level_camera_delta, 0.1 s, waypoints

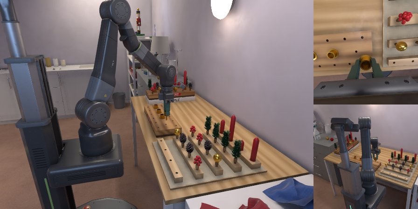R 50 411 995, 0 100 -1, 23 0 -97, 29. Base. Camera 550, 0 35 94, 100 1 0

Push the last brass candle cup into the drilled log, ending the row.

R498519532500500500498 B500500500
